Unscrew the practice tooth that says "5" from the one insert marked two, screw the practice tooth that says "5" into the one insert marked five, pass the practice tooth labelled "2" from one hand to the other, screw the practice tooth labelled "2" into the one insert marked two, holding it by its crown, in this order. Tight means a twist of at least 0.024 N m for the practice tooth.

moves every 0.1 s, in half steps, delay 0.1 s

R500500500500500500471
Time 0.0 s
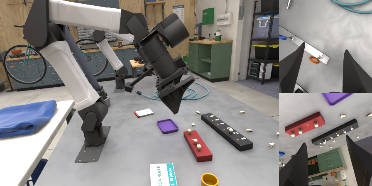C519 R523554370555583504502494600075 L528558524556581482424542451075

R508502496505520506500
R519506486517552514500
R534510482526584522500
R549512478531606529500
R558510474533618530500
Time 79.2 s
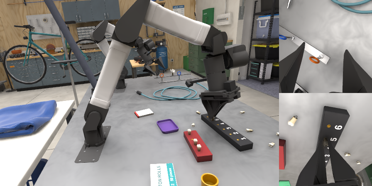C519 R556574385516597481582498557011 L528558524556581482424542451075

R501504496495576504514
hold
R501506496495524504500
hold
R502506497
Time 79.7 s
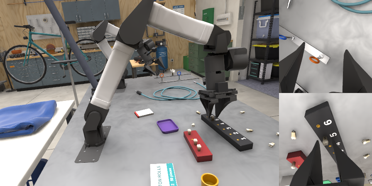C519 R555574385504597477599498510025 L528558524556581482424542451075

hold
hold
R490458510502492504500
R481422531511478502500
R493434578520446499500
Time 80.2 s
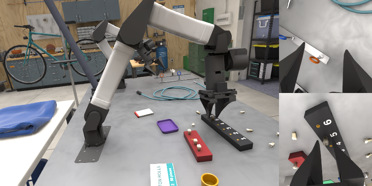C519 R555573385503597477600499509025 L528558524556581482424542451075

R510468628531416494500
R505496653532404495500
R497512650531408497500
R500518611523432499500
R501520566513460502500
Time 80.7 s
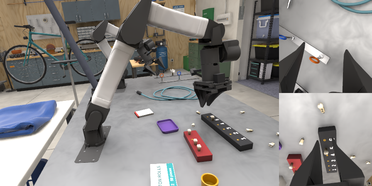C519 R553569404509599491588496548025 L528558524556581482424542451075

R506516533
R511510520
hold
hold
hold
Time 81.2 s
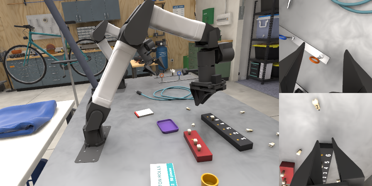C519 R552571408508600494582497557025 L528558524556581482424542451075

R500494522500488493500
R485486533495480489500
R470484552493470488500
R456486564493466488500
R463482555495470489500
R481480535
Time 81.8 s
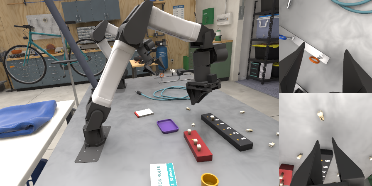C519 R548572414509599494576497565025 L528558524556581482424542451075

R497482512
hold
hold
hold
hold
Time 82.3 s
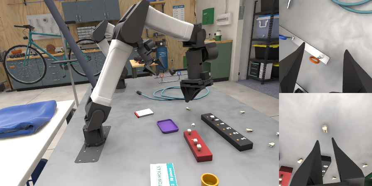C519 R545571419511599494571497571025 L528558524556581482424542451075

R509522497502500497500
R511554498508500503500
R509568497507502504500
R507570497505500506500
R501564496503500509500
R493552496
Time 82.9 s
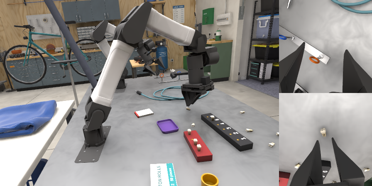C519 R546578418510599495572497570025 L528558524556581482424542451075

hold
hold
hold
hold
hold
hold
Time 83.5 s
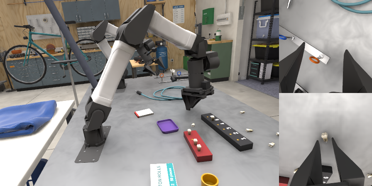C519 R545580418509599495572497570025 L528558524556581482424542451075

R496524499504502505500
R494528501504506505500
hold
R494526501
hold
hold
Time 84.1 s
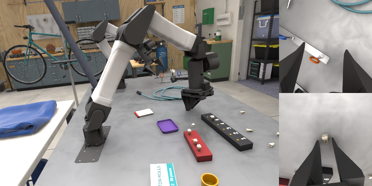C519 R545581418509599495572497569025 L528558524556581482424542451075

R494522501504504505500
R494522501
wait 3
R496520499504504505483
hold
hold
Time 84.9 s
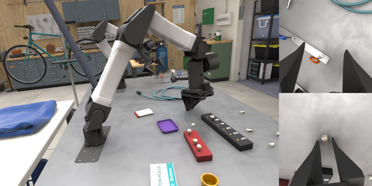C519 R545581419509600496572496569009 L528558524556581482424542451075

R496520499504504505497
hold
hold
R494492498502504504500
R492442494503504502500
R493414496503504499500
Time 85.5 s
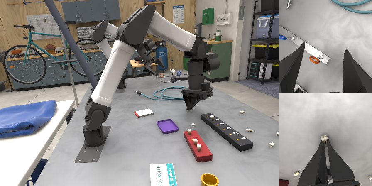C519 R545581419508600496572497569007 L528558524556581482424542451075

R503404499506504495500
R514410505508504488500
hold
R506454502
hold
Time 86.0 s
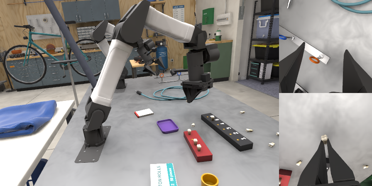C519 R545572419510599497572495569007 L528558524556581482424542451075

hold
R475440515504474498500
R450416531503444495500
R428420555505410489500
R416438578508386481500
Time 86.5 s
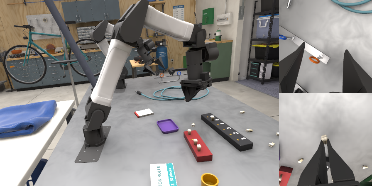C519 R541568420510599497562496579007 L528558524556581482424542451075

R403464586507376483500
R390498580503374488500
R398520576502380489500
R412532576505392489500
R437564564507422493500
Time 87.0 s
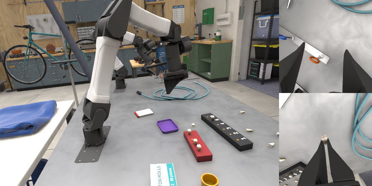C519 R522567435514599506497494600007 L528558524556581482424542451075

R461596543507454497500
R481596521503478502500
R488584507501492503500
R494564505499496504500
R493546503
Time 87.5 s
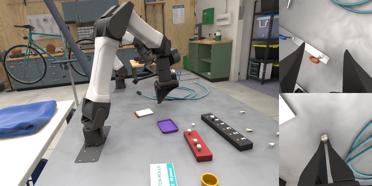C519 R516580438511599508479494598007 L528558524556581482424542451075

R493532503501498503500
hold
R493522500499498504500
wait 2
R493522500499498504513
hold
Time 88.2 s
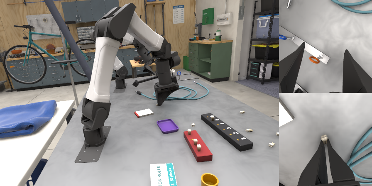C519 R516581438512599508479494598016 L528558524556581482424542451075

hold
R493522500
R493490493497492501500 L495504482508512503460
R496434481495484494500 L488514451519534508460
R506402466495460479504 L479522413530560513460
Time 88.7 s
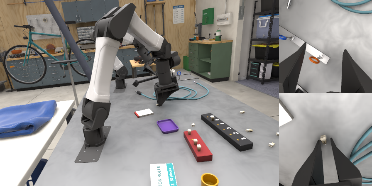C519 R516581438512599509478494597020 L528558522556581481422543455047

R521390451500428461500 L474526381540582515477
R529392450510400446500 L475524369545592516500
R519414447511384445500 L477522366546596514500
R499446437502380448500 L477524366547598513500
R496462435493382449500 L472528370546598514500
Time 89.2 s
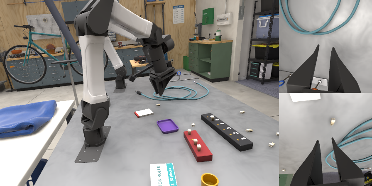C519 R516564431527594520441499581024 L525562497538588472409541506024

R501460435487386445500 L466530373546600514500
R507450432481390436500 L459530375546602514500
R505446436478392432500 L457530379546604517500
R497452440477392434500 L453530381548606518500
R490458447478398437500 L454530386550606519500
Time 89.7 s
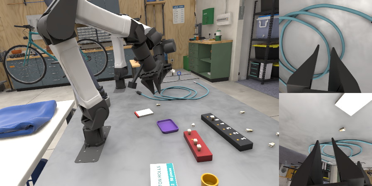C519 R513556417541585534409533527024 L520566465511597477434525571024

R489462456480406440500 L451530394550608522500
R490470469485424451500 L453530405550604522500
R495478479494452467500 L459528414547596520500
R498490492498474482500 L471526429540578515500
L483522447526552508500
